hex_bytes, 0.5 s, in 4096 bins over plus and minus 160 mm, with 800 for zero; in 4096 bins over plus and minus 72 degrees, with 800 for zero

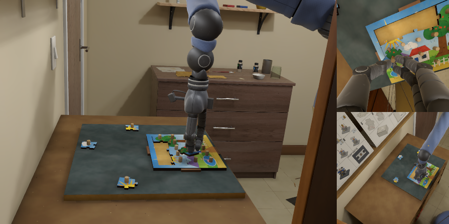R 102 424 1025, 0 100 -1, 27 1 96, 3, tips 0 -14 177, 15 14 178, -15 10 177. Base. Camera 510, 2 30 95, 100 -7 0

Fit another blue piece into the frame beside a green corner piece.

B169AE7F57FB7FBE29FF4800800800800800800800800800800800800
